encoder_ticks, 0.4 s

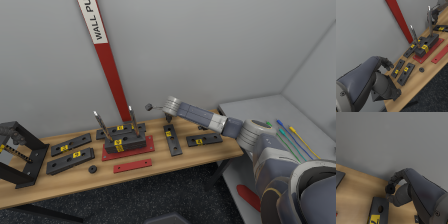R joints 28 59 -85 75 24 -71 69, 605 -133 805, 0 1 -100, 96 -26 0, 26, tips 15 27 124, 24 68 126, 7 67 125, -10 41 57, -21 40 52. L joints 106 97 -74 115 106 -64 -4, 371 369 1053, 0 -1 -100, -97 26 0, 67, tips 15 -5 124, 24 -88 126, 6 -88 125, -9 -40 66, -22 -39 60. Torso joints 556. Base. Head -12 48. Camera 110 -16 1416, 66 -15 -74, -22 -98 0
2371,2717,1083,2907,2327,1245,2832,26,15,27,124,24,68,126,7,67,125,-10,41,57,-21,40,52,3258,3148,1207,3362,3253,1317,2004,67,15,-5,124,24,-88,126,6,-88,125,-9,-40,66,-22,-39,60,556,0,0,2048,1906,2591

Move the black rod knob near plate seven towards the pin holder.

2489,2702,1055,2921,2338,1310,2761,11,17,43,119,23,58,123,6,60,122,-10,43,56,-22,42,50,3258,3147,1206,3361,3252,1318,2003,68,15,-5,124,24,-88,126,6,-88,125,-9,-40,66,-21,-39,59,556,0,0,2048,1906,2591
